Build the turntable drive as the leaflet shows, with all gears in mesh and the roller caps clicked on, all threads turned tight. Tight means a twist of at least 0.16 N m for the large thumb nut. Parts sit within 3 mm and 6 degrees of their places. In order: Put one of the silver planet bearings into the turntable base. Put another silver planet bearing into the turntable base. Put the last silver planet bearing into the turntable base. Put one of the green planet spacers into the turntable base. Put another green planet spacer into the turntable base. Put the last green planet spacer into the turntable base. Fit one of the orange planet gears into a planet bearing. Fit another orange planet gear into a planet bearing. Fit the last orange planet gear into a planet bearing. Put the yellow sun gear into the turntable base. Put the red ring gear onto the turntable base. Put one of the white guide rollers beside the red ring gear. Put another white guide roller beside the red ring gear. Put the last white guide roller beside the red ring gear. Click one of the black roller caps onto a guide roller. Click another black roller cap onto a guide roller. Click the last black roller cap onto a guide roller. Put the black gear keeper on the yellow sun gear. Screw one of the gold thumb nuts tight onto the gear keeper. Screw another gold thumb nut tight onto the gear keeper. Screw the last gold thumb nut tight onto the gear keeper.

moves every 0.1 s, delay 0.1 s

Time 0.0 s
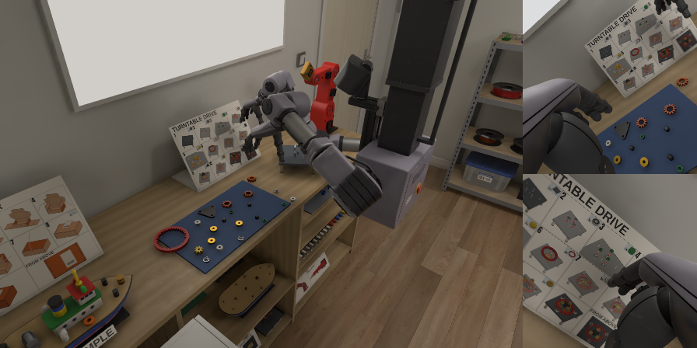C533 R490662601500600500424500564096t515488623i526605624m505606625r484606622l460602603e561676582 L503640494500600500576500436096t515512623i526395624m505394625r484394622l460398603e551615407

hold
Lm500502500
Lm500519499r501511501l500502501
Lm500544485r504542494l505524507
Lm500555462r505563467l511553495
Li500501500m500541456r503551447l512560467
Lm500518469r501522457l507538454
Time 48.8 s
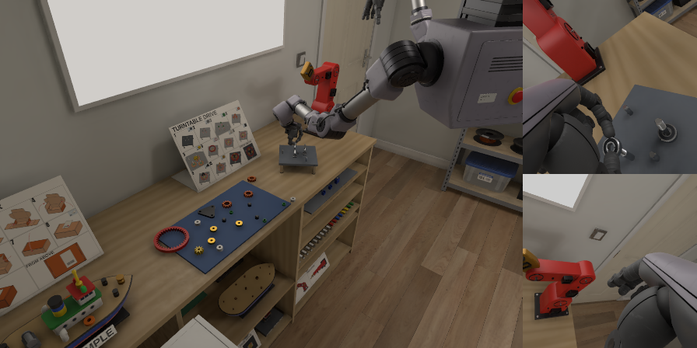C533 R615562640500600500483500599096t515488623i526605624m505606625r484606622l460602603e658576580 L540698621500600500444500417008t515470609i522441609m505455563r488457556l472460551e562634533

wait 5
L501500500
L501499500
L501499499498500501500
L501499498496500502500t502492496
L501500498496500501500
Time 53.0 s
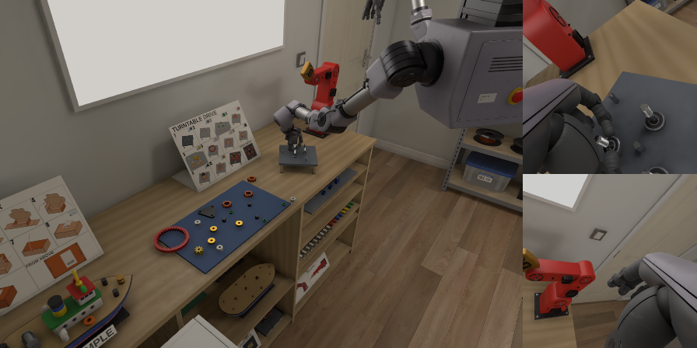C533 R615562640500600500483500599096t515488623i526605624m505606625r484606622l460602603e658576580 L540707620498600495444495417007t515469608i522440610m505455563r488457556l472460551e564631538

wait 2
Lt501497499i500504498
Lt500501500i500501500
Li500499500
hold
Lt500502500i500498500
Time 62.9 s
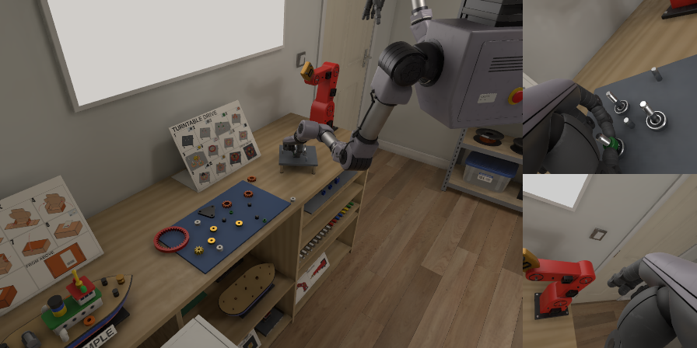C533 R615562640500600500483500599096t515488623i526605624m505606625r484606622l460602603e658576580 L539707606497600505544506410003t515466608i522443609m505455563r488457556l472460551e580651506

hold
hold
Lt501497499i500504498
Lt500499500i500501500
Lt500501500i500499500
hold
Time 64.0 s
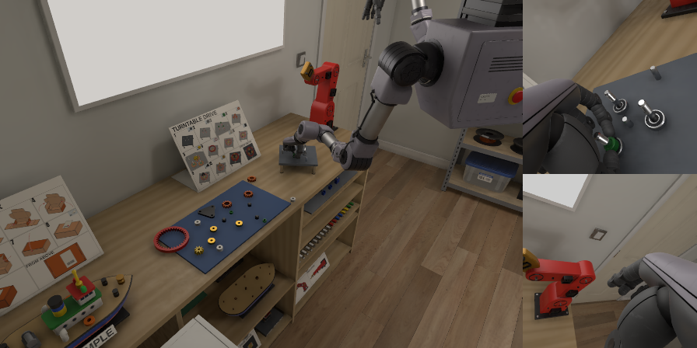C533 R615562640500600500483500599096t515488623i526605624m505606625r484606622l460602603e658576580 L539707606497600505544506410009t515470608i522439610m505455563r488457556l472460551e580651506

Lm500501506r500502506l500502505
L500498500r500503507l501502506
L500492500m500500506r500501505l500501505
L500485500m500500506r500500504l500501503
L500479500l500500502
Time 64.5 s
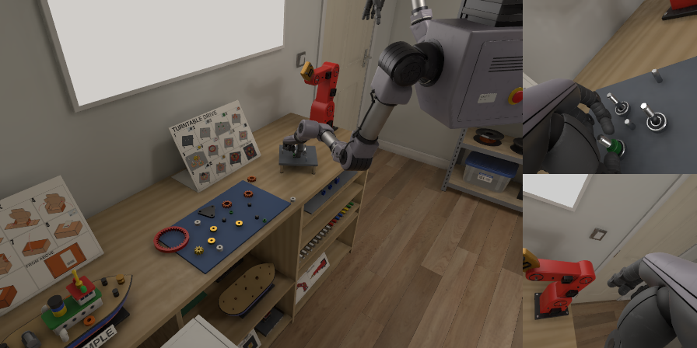C533 R615562640500600500483500599096t515488623i526605624m505606625r484606622l460602603e658576580 L539705606497600505544506410010t515471608i522436610m505456570r489460563l473462558e580651506

L498477497m500500503r500500502
L493477492500498499500
L486482482500496499500
L476490470500492499500
L468498458499490499500
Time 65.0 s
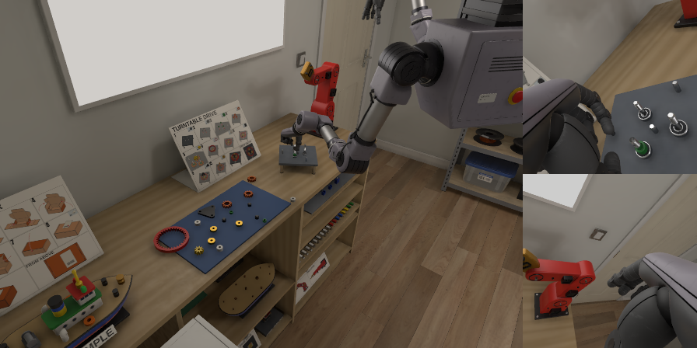C533 R615562640500600500483500599096t515488623i526605624m505606625r484606622l460602603e658576580 L535694600497600506548506412010t515471608i522436610m505457574r489460566l473462559e576651501

L464502452499489499500
L462503451499488499500
L462505452499488499500
L461508451499488499500
L461512450499488499500
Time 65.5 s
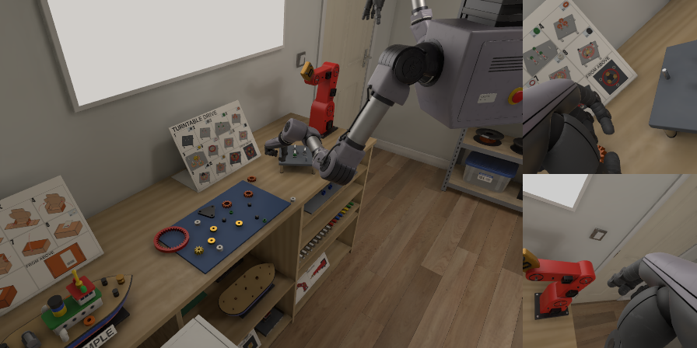C533 R615562640500600500483500599096t515488623i526605624m505606625r484606622l460602603e658576580 L515695575498600504566504425010t515471608i522436610m505457574r489460566l473462559e558645479

L463513452500488499500
L463515451499488500500
L463515452499488500500
L463516452499488499500
L463515452499488499500
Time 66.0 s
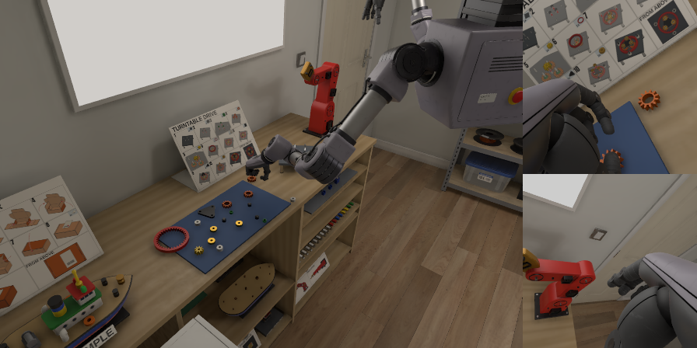C533 R615562640500600500483500599096t515488623i526605624m505606625r484606622l460602603e658576580 L494703548499600502581502441010t515471608i522436610m505457574r489460566l473462559e543630461

L463515452499488500500
L463515453499488500500
L465515454499489500500
L469513459499490500500
L477510470500492500500
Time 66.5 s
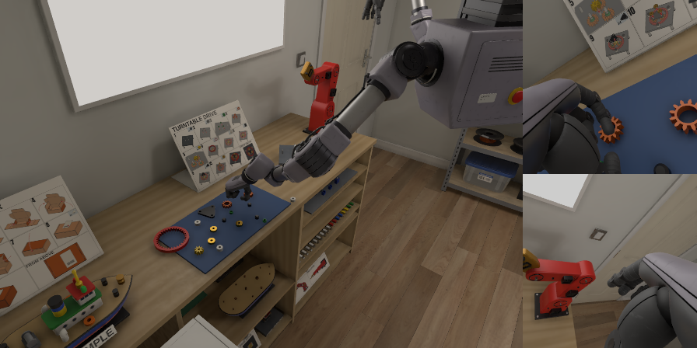C533 R615562640500600500483500599096t515488623i526605624m505606625r484606622l460602603e658576580 L475711523500600500592500460010t515471608i522436610m505457574r489460566l473462559e536620455

L485506481500495500500
L493503491
hold
hold
L501500500
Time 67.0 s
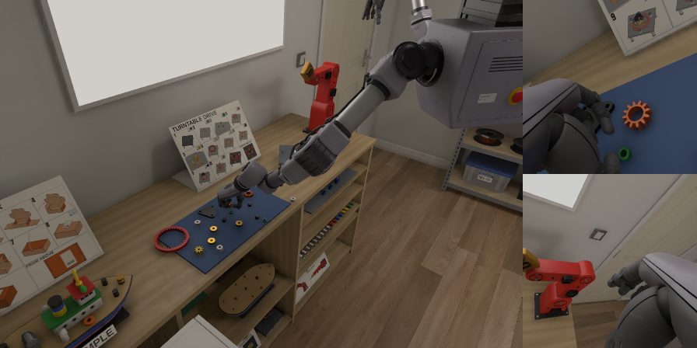C533 R615562640500600500483500599096t515488623i526605624m505606625r484606622l460602603e658576580 L469713516500600500594500465010t515471608i522436610m505457574r489460566l473462559e535620455

L500503500
L500509499
L500514499
L500515499
L500514500
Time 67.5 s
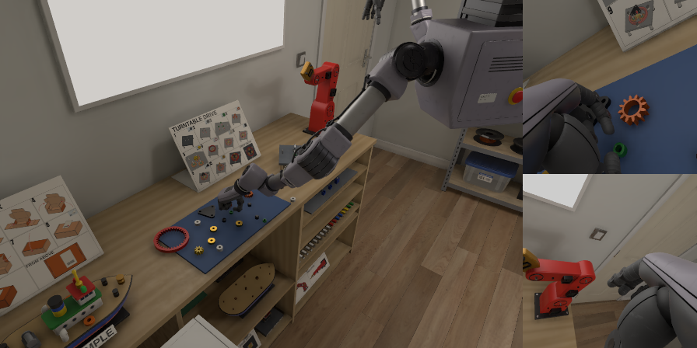C533 R615562640500600500483500599096t515488623i526605624m505606625r484606622l460602603e658576580 L469718516500600500594500465010t515471608i522436610m505457574r489460566l473462559e537623456

L500511500t501497500i500503499m500500499r500500499
L500507500t500498501i500502500m500500501r500501500
L500504500t500496500i500505500m500500501
Lt500497500i500504500r500500501
L500501500t500497500i500505500
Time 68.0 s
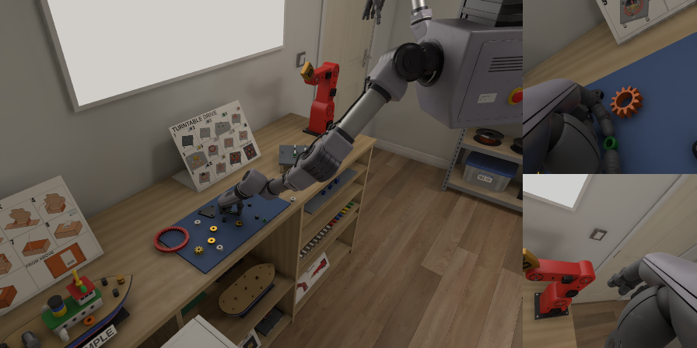C533 R615562640500600500483500599096t515488623i526605624m505606625r484606622l460602603e658576580 L469722516500600500594500465005t515468608i522440609m505457575r489460566l473462559e540628460

Lt500497500i500505500m500500499
Lt500500499i500501499
Lt501498498i500503498m500500497r500500498l500500499
Lt501495497i500505496m500500497r500500497l500500497
Lm500500497r500500497
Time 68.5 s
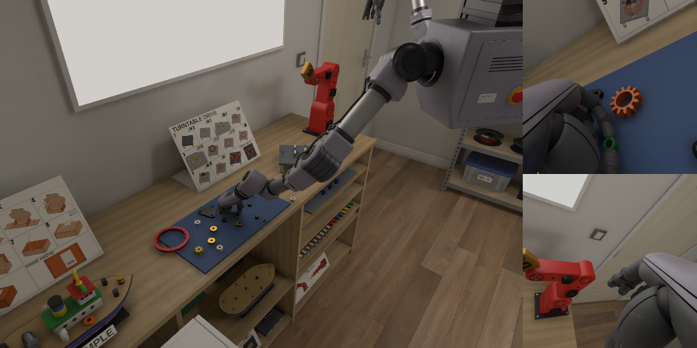C533 R615562640500600500483500599096t515488623i526605624m505606625r484606622l460602603e658576580 L469722516500600500594500465003t516467608i522442609m505456573r489460565l473462559e541628460

L499495500t501494498i500506497m500500497r500500497
L499485500i500506498m500500497r500500497l500500498
L503476504m500500497r500500497l500500498
L510471513500501500500m500500497r500500497l500500498
L520472524500503500500t501494498m500500497r500499497l500499498
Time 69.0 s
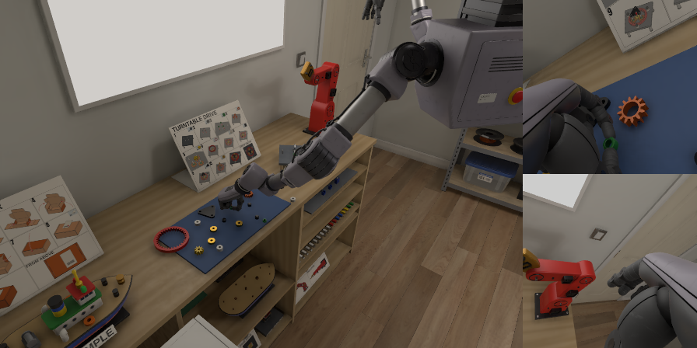C533 R615562640500600500483500598096t515488623i526605624m505606625r484606622l460602603e658576580 L470715517500600500594500465002t515467608i522443609m505456568r489460560l473462555e538623456

L531478535500505500500
L538485543500506500500m500500497r500499498l500499498
L540487548501506501500
L539488547501506501500
L540488546500506500500m500499499r500499499l500499499
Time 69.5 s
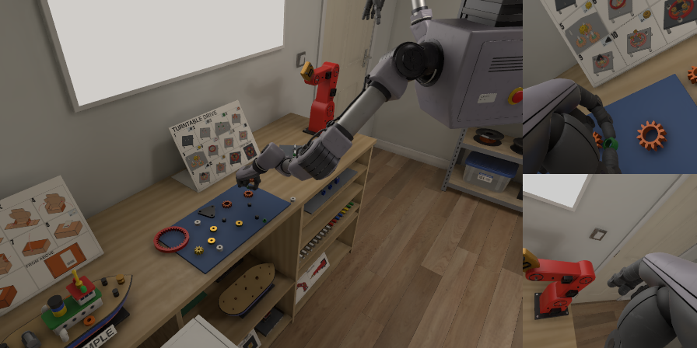C533 R615562640500600500483500599096t515488623i526605624m505606625r484606622l460602603e658576580 L488705538498600501590502457002t515467608i522443609m505456564r488459557l473461552e538623456

L541487548500506500500
L539487547501506500500
L539488546501506500500
L541488548500506501500
L541490548500506501500
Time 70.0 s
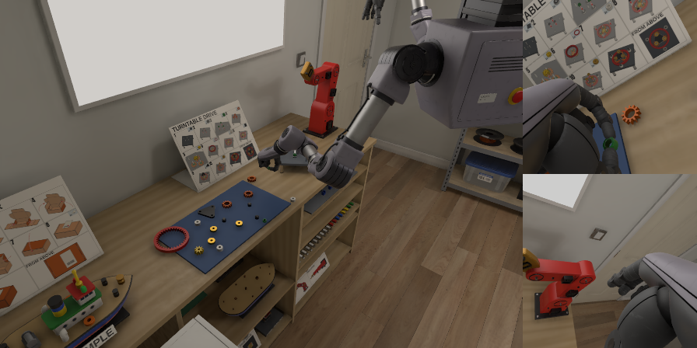C533 R615562640500600500483500599096t515488623i526605624m505606625r484606622l460602603e658576580 L509698563498600502585503447003t515467608i522443609m505455563r488458556l472460551e553640469

L541492549501506501500
L540495548501506501500
L540497547500506500500
L541498548500506500500
L541499548501506501500
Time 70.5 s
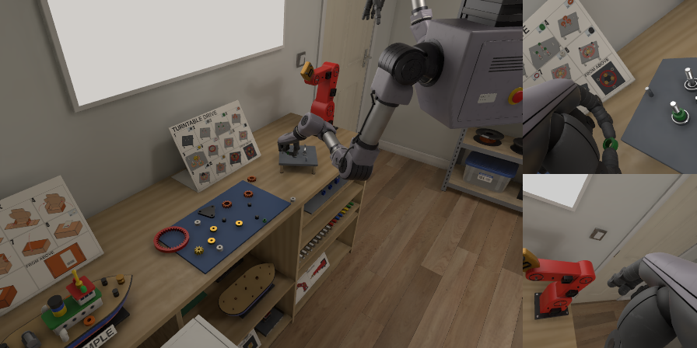C533 R615562640500600500483500599096t515488623i526605624m505606625r484606622l460602603e658576580 L532694589497600503578504438003t515467608i522443609m505455563r488458556l472460551e577652493

L539500545501505501500
L535501541501505501500
L528505533501504500500
L517512519500503500500
L508514509
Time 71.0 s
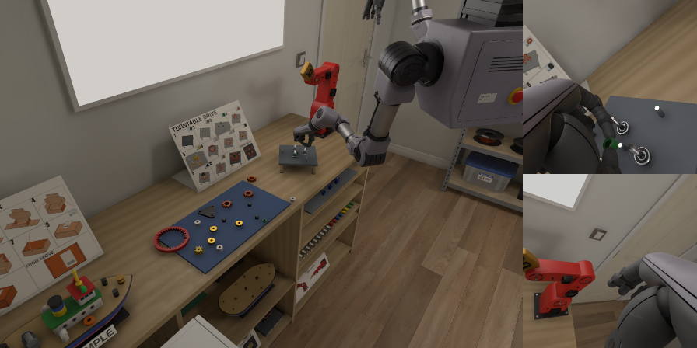C533 R615562640500600500483500599096t515488623i526605624m505606625r484606622l460602603e658576580 L550696610496600504573506431003t515467608i522443609m505455563r488458556l472460551e594650513

L502509503
hold
L500500500
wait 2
L500501499501500500500
hold
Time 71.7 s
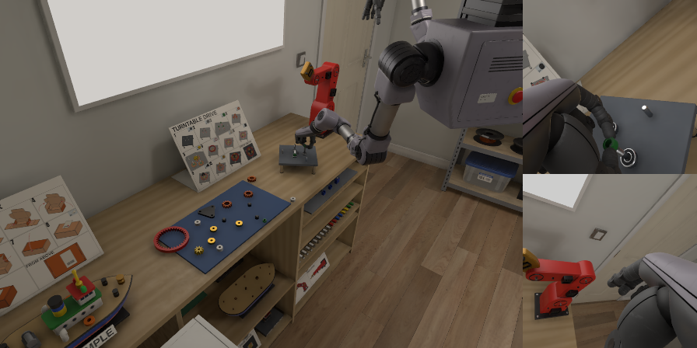C533 R615562640500600500483500598096t515488623i526605624m505606625r484606622l460602603e658576580 L551699612495600504572506431003t515467608i522443609m505455563r488458556l472460551e595650515

L500502499
L500503501
L500504500
L500503500
L500504500
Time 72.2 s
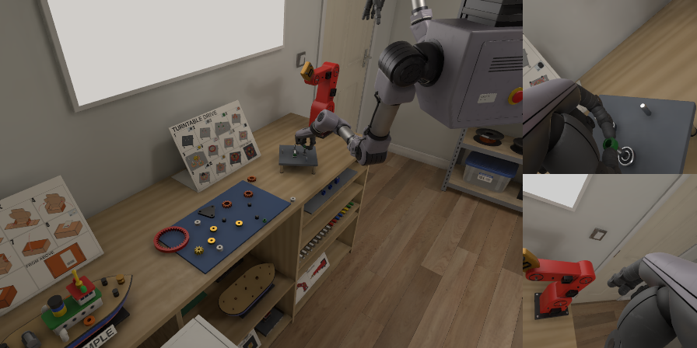C533 R615562640500600500483500599096t515488623i526605624m505606625r484606622l460602603e658576580 L551700611495600505572507431003t515467608i522443609m505455563r488458556l472460551e595650515

L500505500
L500506500
L500506500
L500506500
L500505500
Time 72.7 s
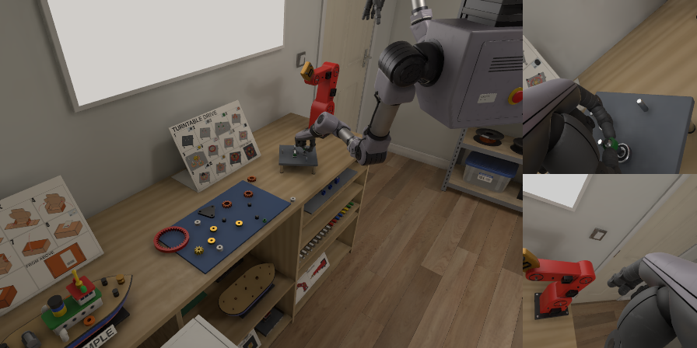C533 R615562640500600500483500599096t515488623i526605624m505606625r484606622l460602603e658576580 L551703611495600505572506431003t515467608i522443609m505455563r488458556l472460551e595650515

L500505500
L500506500
L500506500
L500505500
L500503500
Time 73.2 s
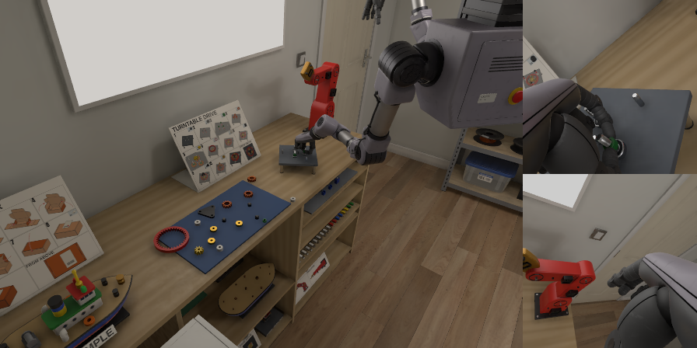C533 R615562640500600500483500599096t515488623i526605624m505606625r484606622l460602603e658576580 L551706611495600505572506431003t515467608i522443609m505455563r488458556l472460551e595650515

L500502500
Lt502495499i500506496r500499499
hold
hold
Lt501496499i500504498
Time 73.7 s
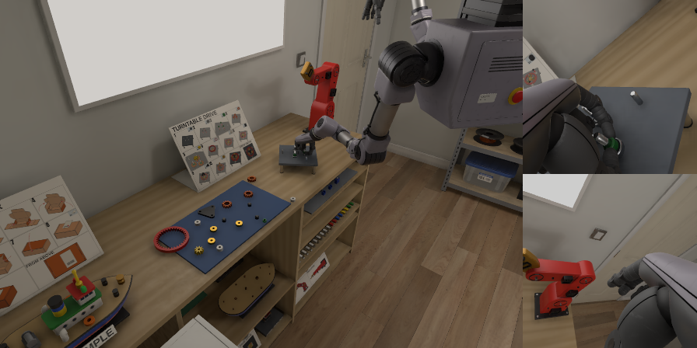C533 R615562640500600500483500599096t515488623i526605624m505606625r484606622l460602603e658576580 L551707611495600505572507431003t515467608i522443609m505455563r488457556l472460551e594650515

Lt500499500i500501500
Lt500500499i500499500
Lt500501500
Li500499500
Lt500501500i500499500
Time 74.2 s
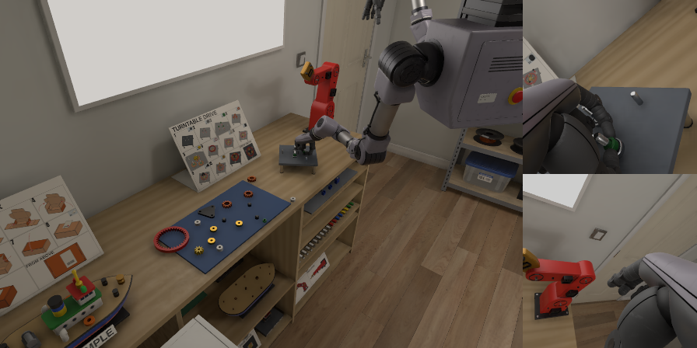C533 R615562640500600500483500599096t515488623i526605624m505606625r484606622l460602603e658576580 L551707611495600505572507431005t515468608i522442610m505455563r488457555l472460551e594650515

Lt500505500i501496500
Lt500506500
Lt500504500i500497500m500500501r500501501
Lt500499500i500498500m500501505r500502504l500501504
L500498500t500498500m500502507r500503506
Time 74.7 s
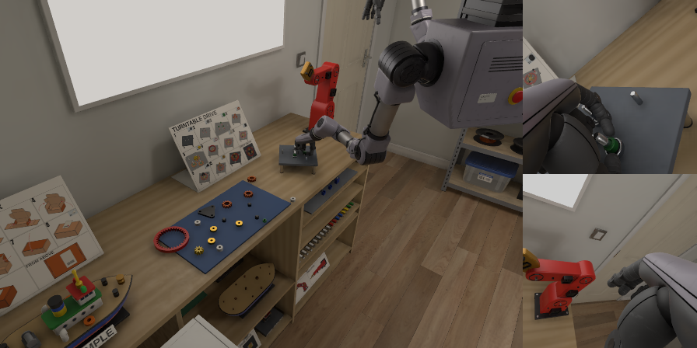C533 R615562640500600500483500599096t515488623i526605624m505606625r484606622l460602603e658576580 L551707611495600505572507431012t515473608i522438610m505455563r488457556l472460551e594650515

L500492500i500499500m500501507r500502507l500501505
L500485500m500500506r500501506l500501504
L500479500r500500504l500501504
L498478497500499500500
L495478490500497500500m500500501r500500501
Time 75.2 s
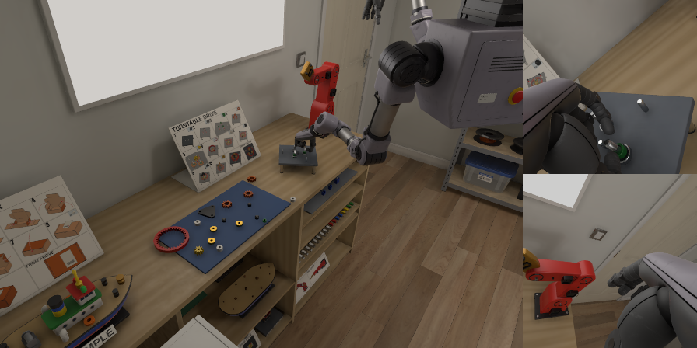C533 R615562640500600500483500599096t515488623i526605624m505606625r484606622l460602603e658576580 L551701611495600505572507431010t515471608i522436610m505457573r489460565l473462558e595650514

L490482478499494499500r500500501
L484491462499489499500
L478498450500485499500
L475501443500483499500
L473502441500482499500
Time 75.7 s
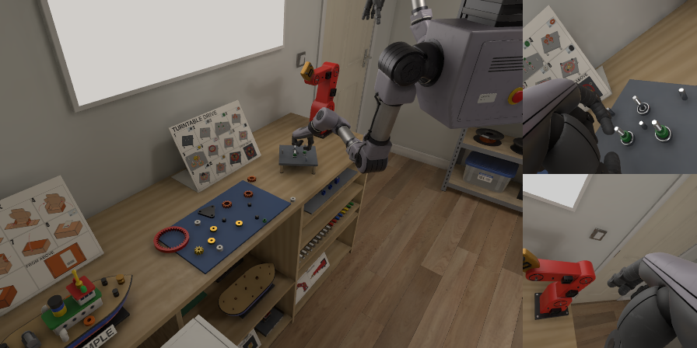C533 R615562640500600500483500598096t515488623i526605624m505606625r484606622l460602603e658576580 L544694596496600504582506443010t515471608i522436610m505457574r489460566l473462559e592652503

L473504439499482498500
L474507440499482498500
L474509441499482499500
L474511441499483499500
L474514442499483499500
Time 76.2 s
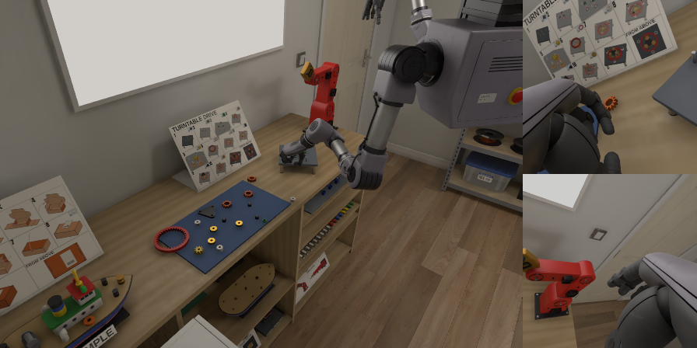C533 R615562640500600500483500598096t515488623i526605624m505606625r484606622l460602603e658576580 L530697564498600503596503473010t515471608i522436610m505457574r489460566l473462559e580651477

L474516442499483499500
L475517443499483499500
L475516443499483499500
L474517441499482499500
L474517442499483500500
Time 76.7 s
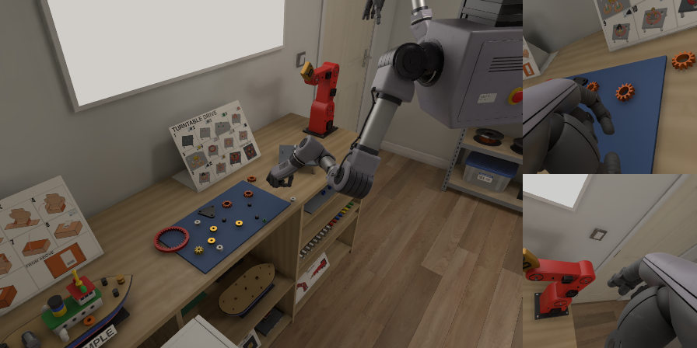C533 R615562640500600500483500599096t515488623i526605624m505606625r484606622l460602603e658576580 L516705533499600502600501504010t515471608i522436610m505457574r489460566l473462559e564640455

L475516445499484500500
L478514451499485499500
L483511463499488499500
L490507476499493500500
L496503489499497500500
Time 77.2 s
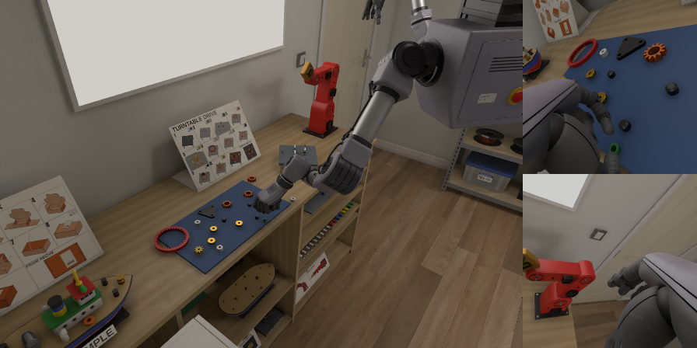C533 R615562640500600500483500599096t515488623i526605624m505606625r484606622l460602603e658576580 L504713506500600501595500532010t515471608i522436610m505457574r489460566l473462559e552627444

hold
L500500501500500500500
hold
L500502500
L498508500
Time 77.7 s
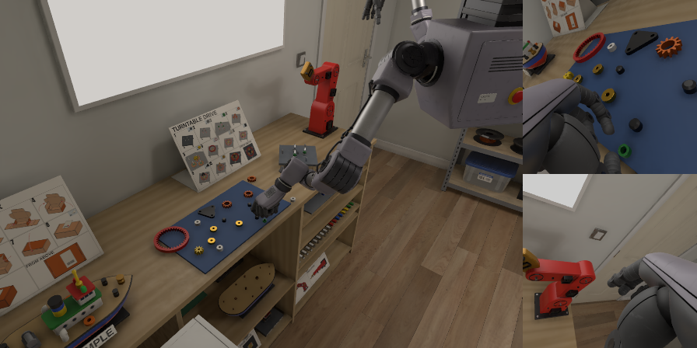C533 R615562640500600500483500599096t515488623i526605624m505606625r484606622l460602603e658576580 L503714503500600500594500534010t515471608i522436610m505457574r489460566l473462559e551626444

L497514500
L499516500
L500514500
L500510500t501497499i500503499r500500499l500500499
L499506500t500498500i500502500r500501500l500501500
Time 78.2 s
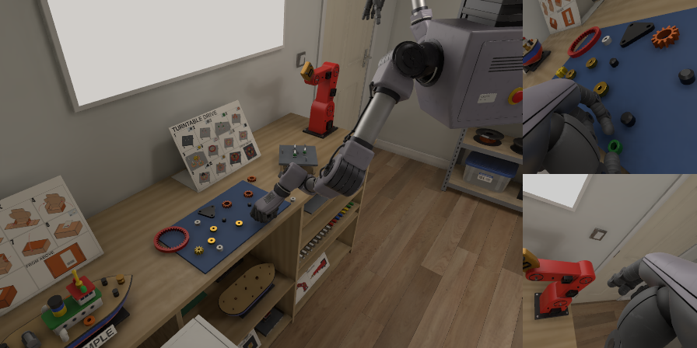C533 R615562640500600500483500599096t515488623i526605624m505606625r484606622l460602603e658576580 L502720503500600500594500534010t515471608i522436610m505457574r489460566l473462559e555631447

L500504500t500496500i500505500r500500501
L501503499t500497501i500504501r500500501l500500501
Li500505500
Lt500500501i500503500
Lt500499499i500502499r500500499l500500499
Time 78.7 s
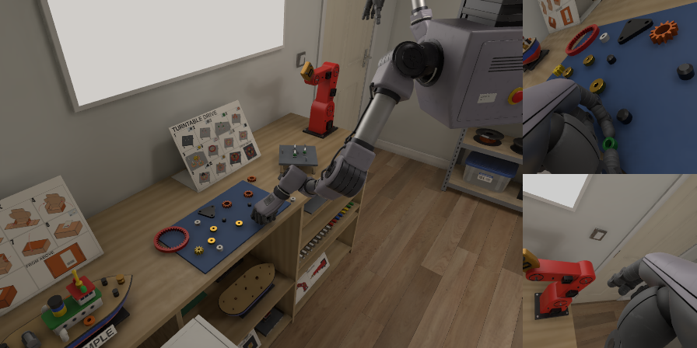C533 R615562640500600500483500599096t515488623i526605624m505606625r484606622l460602603e658576580 L502722503500600500594500534004t515468609i522441610m505457574r489460567l473463560e556632447

Lt501497498i500504497m500500498r500500497l500500498
Lt501495497i500505496m500500497l500500497
L500500500t501496498i500504498m500500497r500500497
L499495500t500498500i500502500m500500497r500500497l500500498
L499485500m500500497r500500497l500500498
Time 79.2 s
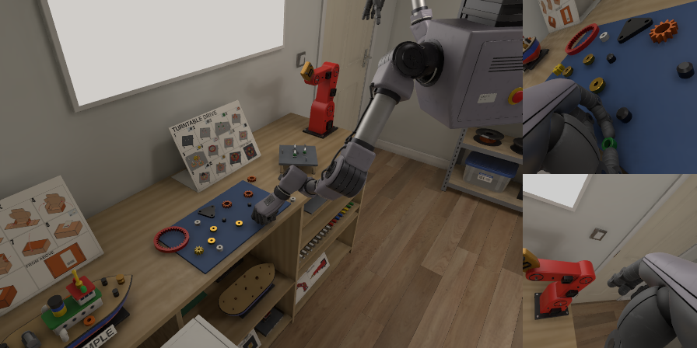C533 R615562640500600500483500599096t515488623i526605624m505606625r484606622l460602603e658576580 L502722503500600500594500534002t516467607i522442608m505457571r489460564l473462557e556632447

L501476504500503500500m500500497r500500497l500500498
L505471515500508500500i500504499r500499498l500499498
L510472529501516500500t501496499i500504498m500499498
L514478543501525500500t501495498i500505498m500499498r500499499l500499499
L517484553501530500500m500499498r500499498l500499498
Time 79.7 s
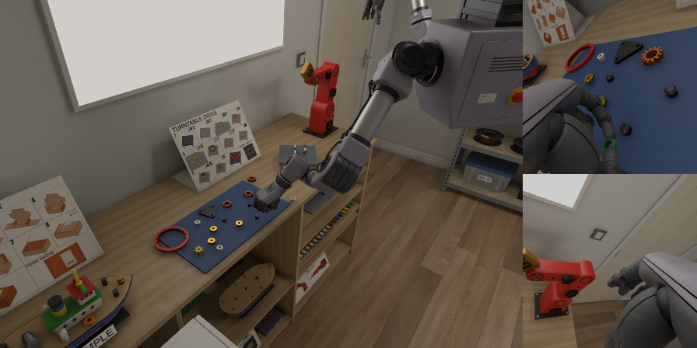C533 R615562640500600500483500599096t515488623i526605624m505606625r484606622l460602603e658576580 L504710510500600501598500522003t515467608i522443610m505456567r488459559l473462554e550626444

L519486557501532499500t501494497i500505497m500500497
L519486558501533500500i499506497m500500497r500499498l500499498
L518486558501534500500t501494498r500499498
L519486558501534500500m500499499l500499499
L518486558502533500500
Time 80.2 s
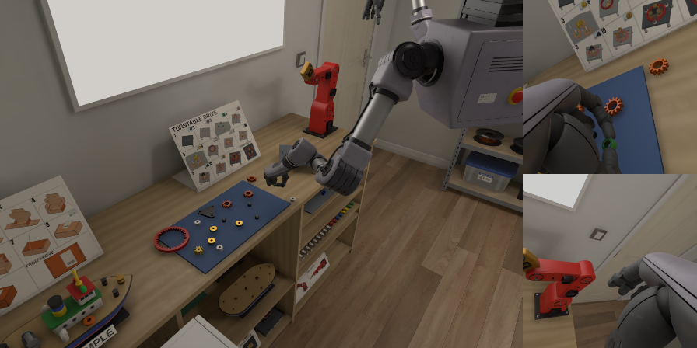C533 R615562640500600500483500599096t515488623i526605624m505606625r484606622l460602603e658576580 L514702540501600501593500463002t515466608i522443610m505456563r488458557l472460552e555634452

L518488559502533500500
L518489559502534500500
L519491558502534500500
L519493558502534500500
L519495560502534501500
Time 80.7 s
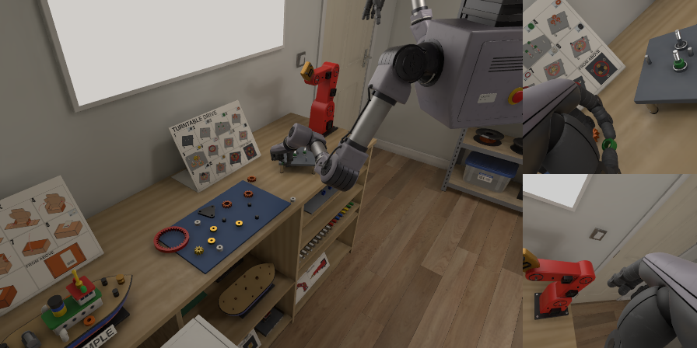C533 R615562640500600500483500599096t515488623i526605624m505606625r484606622l460602603e658576580 L524696570501600503554502416003t515466608i522443610m505455563r488457556l472460551e557643469

L518496558502533501500
L519498558501533500500
L518499558501533501500
L518500556502532501500
L516501550502529501500
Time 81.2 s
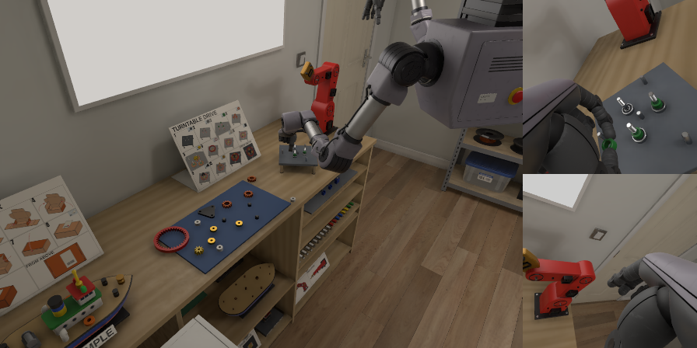C533 R615562640500600500483500599096t515488623i526605624m505606625r484606622l460602603e658576580 L534694602501600504495504400003t515466608i522443610m505455563r488457556l472460551e560646501

L513504540501524501500
L508510523501514500500
L504514511501507500500
L501509503
Lt502495498
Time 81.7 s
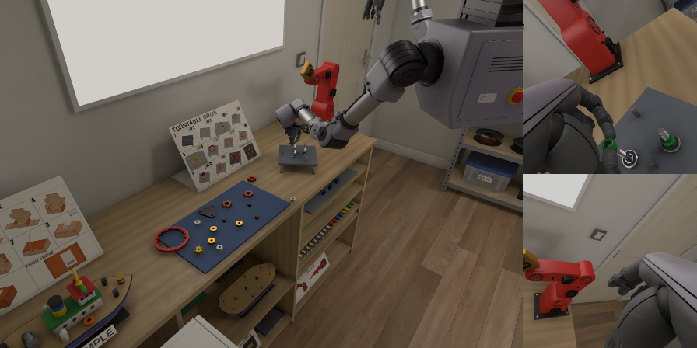C533 R615562640500600500483500599096t515488623i526605624m505606625r484606622l460602603e658576580 L540698620503600506460506409003t515466608i522443610m505455563r488457556l472460551e563639525

Lt502497499i500504498
Lt502498499i500503498m500501501r500500501l500501501
Lm500501502r500501502
L500501499m500501503l500501502
L500502499499500500500r500501502
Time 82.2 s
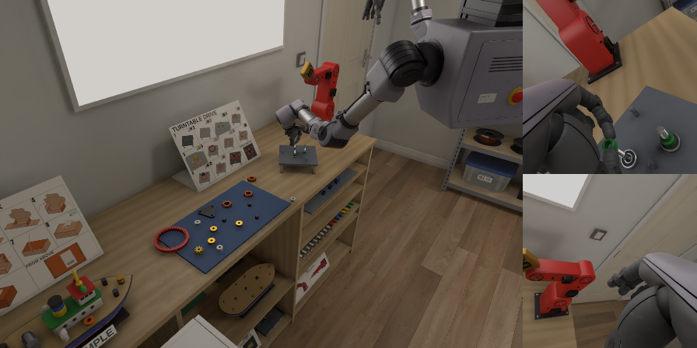C533 R615562640500600500483500599096t515488623i526605624m505606625r484606622l460602603e658576580 L541698620502600506460506409003t516467608i522443609m505456564r488458557l472460552e563639525

L500502500
L500502501
L500503500
L500504499
L500505500
